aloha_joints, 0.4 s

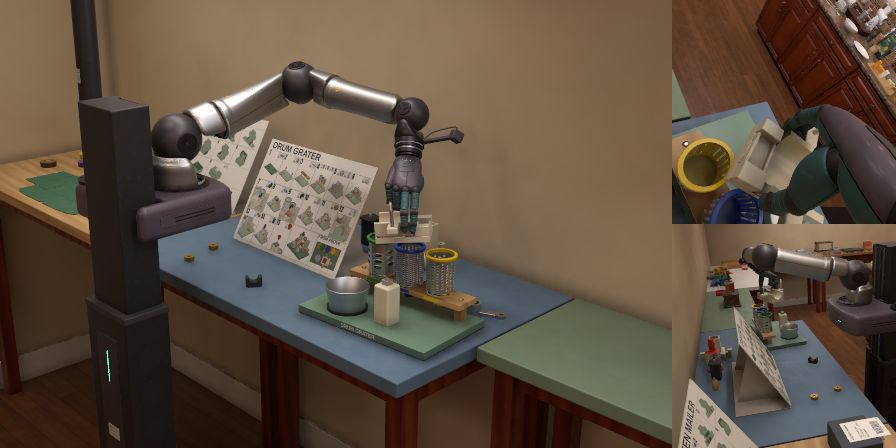R joints 8 75 -83 81 40 67 66, 330 -476 1122, 1 0 -100, -82 -57 0, 74, tips 15 3 125, 24 92 125, 6 92 125, -10 42 56, -22 42 51. Torso joints 850. Base. Camera -1103 -1708 1759, 66 68 -32, 71 -70 0
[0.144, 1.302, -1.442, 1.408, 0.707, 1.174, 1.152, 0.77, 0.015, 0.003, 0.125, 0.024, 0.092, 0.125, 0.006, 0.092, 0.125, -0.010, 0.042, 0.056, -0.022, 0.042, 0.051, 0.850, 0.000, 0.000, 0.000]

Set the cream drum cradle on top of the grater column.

[0.268, 1.393, -1.449, 1.325, 0.732, 1.349, 1.392, 0.62, 0.016, 0.035, 0.121, 0.022, 0.077, 0.126, 0.006, 0.075, 0.123, -0.011, 0.042, 0.057, -0.022, 0.042, 0.051, 0.850, 0.000, 0.000, 0.000]
